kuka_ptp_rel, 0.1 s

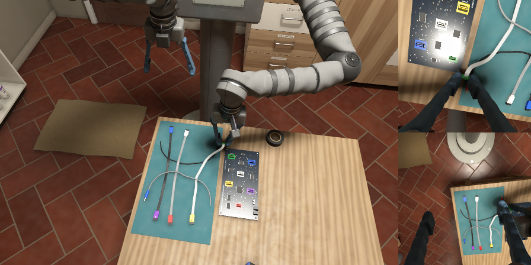R joints 102 38 -87 122 -115 115 -137, 400 -115 258, 0 0 -100, -6 100 0, 124. L joints 67 29 -79 104 102 -111 -68, 503 76 50, 9 -3 -100, 7 -100 3, 12. Camera 996 59 843, -54 -7 -84, -14 99 0

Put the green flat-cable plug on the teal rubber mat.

L: PTP_REL {A1 0.73, A2 -1.69, A3 -0.50, A4 -3.94, A5 4.92, A6 -1.37, A7 -1.00}
L: GRIP(0.4)
